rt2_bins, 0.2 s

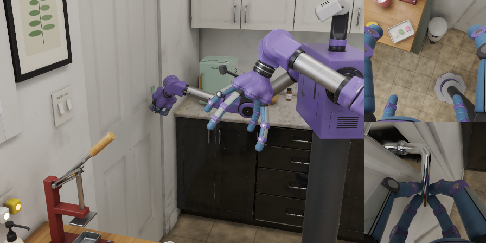R 743 -646 977, 32 -67 -67, -44 53 -73, 19, tips 0 -21 178, 19 2 177, 1 17 176, -18 -2 176. L 468 406 1262, 43 0 -90, 63 -72 30, 195, tips 0 110 179, 110 0 179, 0 -110 179, -110 0 179. Camera 639 1608 1716, -1 -94 -34, -100 2 -1

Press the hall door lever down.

0 113 138 132 141 123 122 249 128 127 128 128 128 128 128 129 128 128 128 128 128 128 128 128 128 128 0 128 128 128 128 128 128 128 128 128 128 128 128
